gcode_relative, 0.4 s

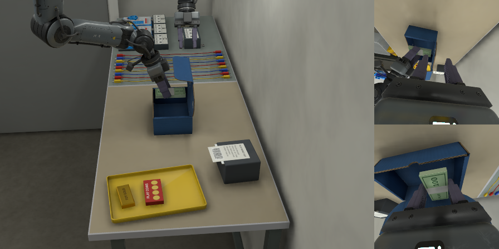R 340 7 99, 36 -2 -93, 4 100 -1, 53. L 436 151 210, -3 -54 -84, 100 -4 -1, 42. Base. Camera 254 -1438 913, 9 83 -56, 99 -11 0

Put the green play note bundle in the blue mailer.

T1 G91 G1 X0.4 Y2.8 Z0.7 A0.0 B0.0 C0.0 S50.9
